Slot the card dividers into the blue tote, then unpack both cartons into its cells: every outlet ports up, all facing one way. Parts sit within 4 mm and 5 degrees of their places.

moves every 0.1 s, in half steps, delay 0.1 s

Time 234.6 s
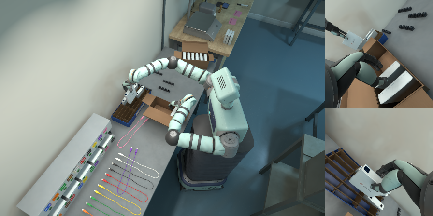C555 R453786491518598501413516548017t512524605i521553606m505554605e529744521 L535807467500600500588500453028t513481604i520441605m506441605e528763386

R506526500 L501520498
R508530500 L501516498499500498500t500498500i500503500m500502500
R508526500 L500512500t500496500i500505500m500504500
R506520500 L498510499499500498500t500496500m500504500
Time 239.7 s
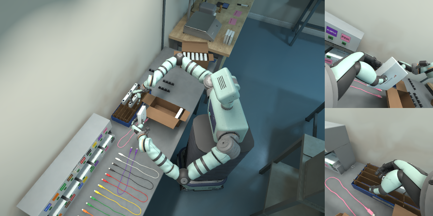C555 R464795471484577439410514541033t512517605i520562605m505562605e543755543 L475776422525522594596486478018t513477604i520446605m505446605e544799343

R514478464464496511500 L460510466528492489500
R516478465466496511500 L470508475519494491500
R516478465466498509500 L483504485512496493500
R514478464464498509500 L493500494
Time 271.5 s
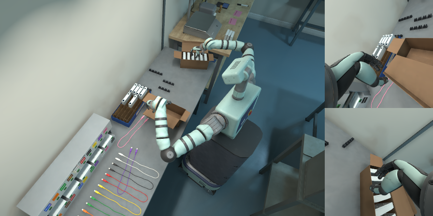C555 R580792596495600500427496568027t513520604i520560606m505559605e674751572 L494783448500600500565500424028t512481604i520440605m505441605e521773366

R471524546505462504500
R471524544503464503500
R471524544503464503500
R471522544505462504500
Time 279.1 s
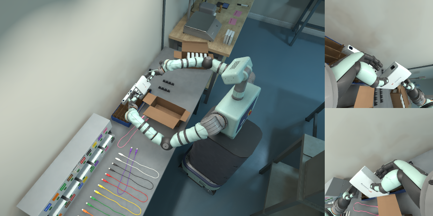C555 R483779511448519417430546554018t513524605i520554605m506554605e597763543 L467785485553482583570453445031t512482604i520438605m505439605e522804398

hold
R508496500 L506496502
R508494500 L507496504
hold
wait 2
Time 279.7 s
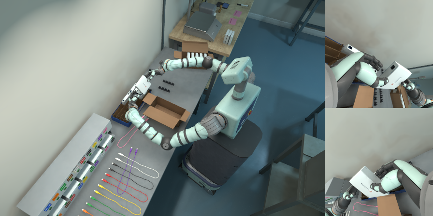C555 R484779511448519417430546554018t513524605i520554605m506554605e597762544 L468785486553482583570453445031t512482604i520438605m505439605e522804398

L507498504502498499500
L513498512507496498500
L519498520507496498500e514522518
L520496524505498497500t500498500i500503500m500503500
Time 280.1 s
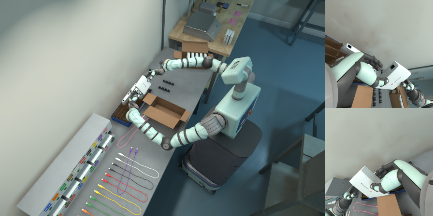C555 R484779511448519417430546554018t513524605i520554605m506554605e597762544 L468785487552480583570454445031t512482604i520438605m505439605e523806398

L518492524t500495500i500505500m500505500
L517490521i500505500m500505500
Lt500496500i500505500m500505500
Lt500497500i500505500m500505500
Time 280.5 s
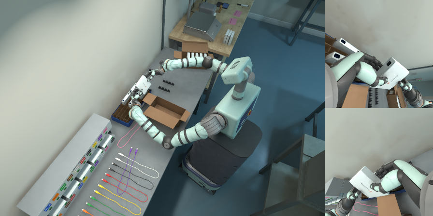C555 R484779511448519417430546554018t513524605i520554605m506554605e597762544 L472785492550477583570454445024t512479604i520442605m505443605e524808401

L504496499t500497500i500505500m500505500
Lt500501500i500502500m500501500
Lt501494499i500502499m500502499
Lt501488497i499504498m500504497
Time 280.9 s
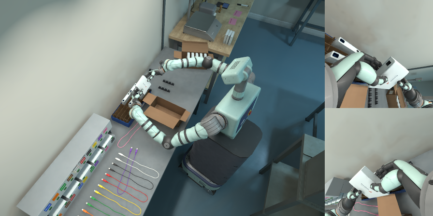C555 R484779511448519417430546554017t513524605i520554605m506554605e597762544 L472784493550477583570454445020t512479605i520446606m505446606e524808401

Rt502511497i499493498m499494498 Lt502484496i499506498m500507497
Rt501504499i500498499m500498499 L504496501i499507498
Rt500499500i500501500m500501500 Lt501486496i499508498
Rt500499500m500502500 Lm499508497
Rt500499500i500502500m500502500
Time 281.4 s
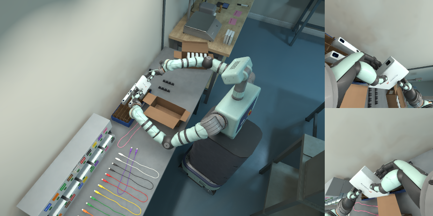C555 R484779511448519417430546554019t513522605i521554605m505555605e597762544 L472784493550477583570454445018t513476604i520446605m506446605e524808401

Rt500498500i500502500m500503500
Rt500495500i500506500m500505500
Rt500496500
Ri499503500
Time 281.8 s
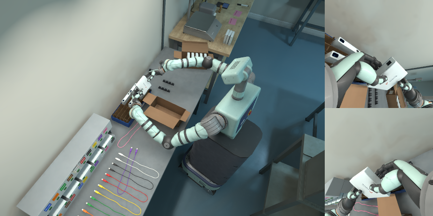C555 R484779511448519417430546554025t513520605i521557606m505558605e597762544 L472785493550477583570454445018t513477604i520446605m505446605e524808401

hold
R506496502 L502496499
R514494510 L497498489
R523492523t500501500i500499500m500499500 L489500480499498502500
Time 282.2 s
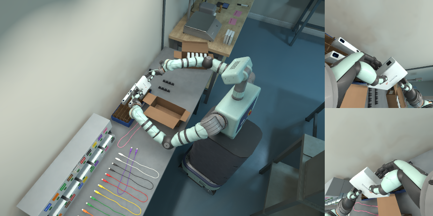C555 R484779512448519417430546554030t513518605i520561606m505561605e597762544 L472785492550477583570454445018t513477604i520446605m505446605e524808401

R536494543506496500500 L487496480494500507500
R548498559513492499500 L486490482489502511500
R561506573521488498500e544504543 L483486485483502518500
R568512577528484497500e547504542 L479482486479502525500
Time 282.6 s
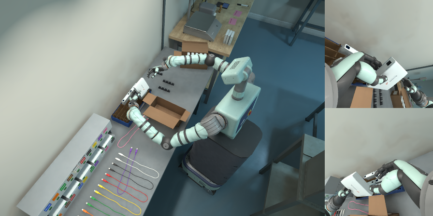C555 R490779520450523416429544555029t513518605i520560606m505560605e603763551 L469785488551483584572455447018t513477604i520446605m505446605e523806399

R569514579532480498500e546508538 L477478485476502527500m500507498
R570516577534480499500 L477478485474502526500
R570516577534480497500 L478478488474502528500
R569516579532480496500 L478478488476502529500
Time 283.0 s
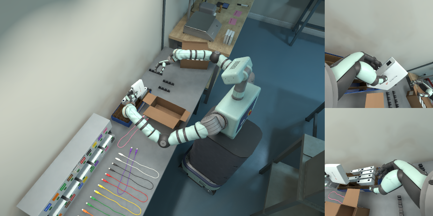C555 R506784540463545419421530554029t513518605i520560606m505560605e615764561 L463782485554511584580461454018t513477604i520446605m505446605e517796398

R570514577532480496500 L479482486476502529500
R570516577532480496500 L479486486474502526500
R568516577532482496500 L479488486474502526500
R568516577532482498500 L478490488474502528500
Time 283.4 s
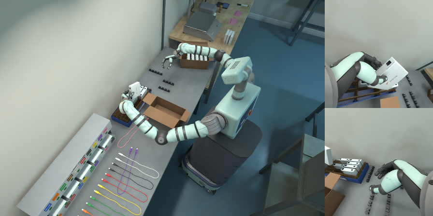C555 R521789558475565428414520548029t513518605i520560606m505560605e625764566 L457780482550538578586470459018t513477604i520446605m505446605e513787398

R569516575532480498500 L478490488476502529500
R569518575532480496500 L480490488476502529500
R569518575534482497500e530494510 L480490488474502528500
R569516575534482497500 L478492488474502526500
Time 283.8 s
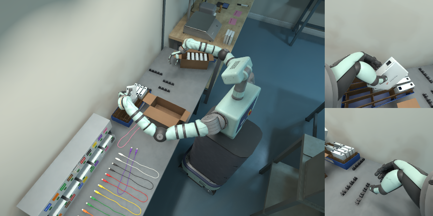C555 R536794576485581443408510539029t513518605i520560606m505560605e633765570 L452780479541562567591481462018t513477604i520446605m505446605e510780400

R569516575532482496500 L481494486476502527500
R569518575532482496500 L481496486476502529500
R569518575532482496500 L480496488474502528500
R569520573532480496500 L480500488474502528500
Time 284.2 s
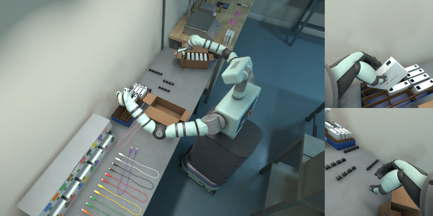C555 R549798591492592461404504529029t513518605i520560606m505560605e642764572 L447780476529578555592491463018t513477604i520446605m505446605e509774401

R569518573532480498500 L480502488476502529500
R568518571532482498500 L480504488476502527500
R562516567532484498500 L480506488474502526500
R554514559528486497500 L480506488476502527500
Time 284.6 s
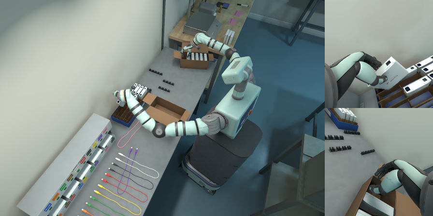C555 R565804610498599486401500514029t513518605i520560606m505560605e648766573 L440782473510593535592504462018t513477604i520446605m505446605e509772403

R542510543519490497500 L482506489479502525500
R527504524513494499500 L486506490480500521500
R514500510 L490504491485500517500
R504498501502498499500 L495500495491502510500
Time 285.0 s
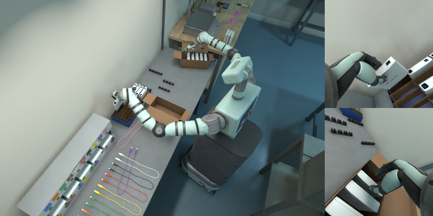C555 R573806619500600499400500507029t513518605i520560606m505560605e652767574 L436784470494598519590513459018t513477604i520446605m505446605e508771403

L499498496496500505500
R501496496500500500500 L501498498
hold
hold
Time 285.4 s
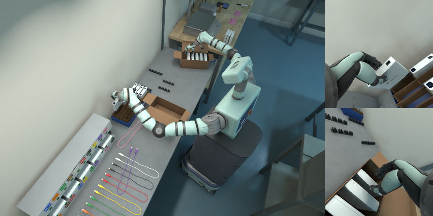C555 R573806620500600500400500506029t513518605i520560606m505560605e652767574 L435785470491598516590516459018t513477604i520446605m505446606e509772403

hold
hold
hold
R499496496 L501496496
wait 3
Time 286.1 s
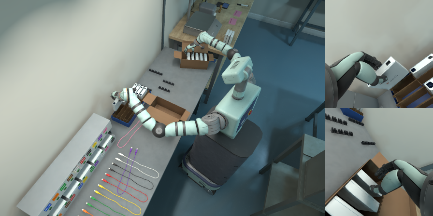C555 R573806619500600500400500506029t513518605i520560606m505560605e652767574 L435784470491598516590516459018t513477604i520446605m505446606e509772403

R501506496 L502502499498500501500
R501516496e494504500 L502510499
R501520498 L502518501
R499520498 L501524502
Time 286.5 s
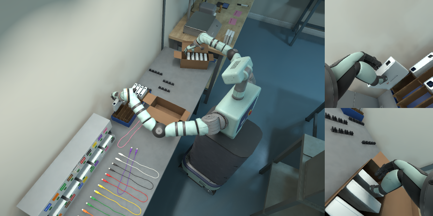C555 R572807619500600500400500506029t513518605i520560606m505560605e652768574 L435785470490598515590516459018t513477604i520446605m505446606e509772403

R499518496 L499528502
R499514496501500498500t500503500i500496500m500497500 L501532502
R499512498499500496500t500506500i500494500m500495500 L501526502
R498510499499500496500i500494500m500495500 L502520501
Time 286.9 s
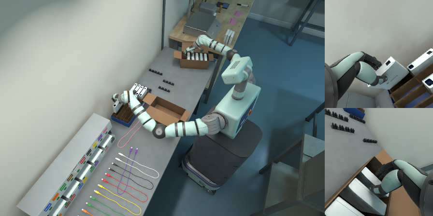C555 R572813619501600500400501506028t513519605i520559606m505559605e651769573 L434793470490598515590515458018t513477604i520446605m505446606e509776403

R501502498501500496500t500505500i500494500m500495500 L506518493
R501498496t499500500i500499500m500495500 L507514489500502500500
Rt500503499i500497499m500499499 L500510492497502495500
Rt500510497i499495498m500498498 L492508500493502488500
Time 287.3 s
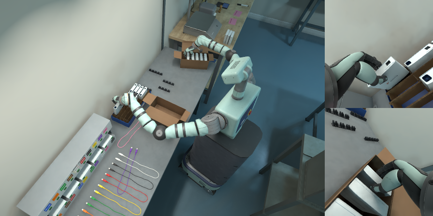C555 R571814619503600500400503506020t513522605i520554606m505554606e650770573 L435797470490598515589515458018t513477604i520446605m505446606e510778401

Rt501516496i499493498m500496498 L490508512487500488500
Rt502517495i499492498m500494498 L495508519481500493500
Rm499493498 L498502514486500498500
hold
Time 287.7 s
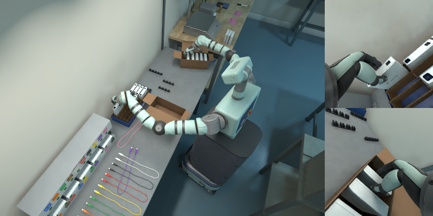C555 R571814619503600500400503506018t513524604i520554606m506555605e649770573 L433800472498600506590504457018t513477604i520446605m505446606e509775411

hold
Rm500493497 L503496497500500500500
hold
hold
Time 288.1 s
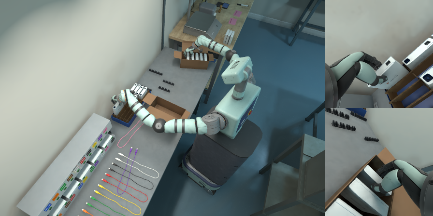C555 R571814619503600500400503506018t513524604i520554606m505554605e650770573 L433800472498600504590503456018t513477604i520446605m505446606e509774412

R502484499 L502508499
R502466499 L502518501498500499500
R501442498 L504530501496500499500
R503422497 L503538503494500498500
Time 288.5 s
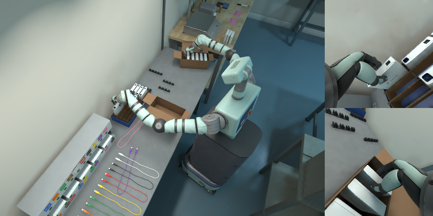C555 R571813619503600500400503506018t513524604i520554606m505554605e650768573 L433802472498600503590503456018t513477604i520446605m505446606e509775413

R503408497 L501538502
R501406496 L502534501496500499500
R498414493498502501500 L504526501
R490426485494504500500 L502516499t500489497i499505499m500505498
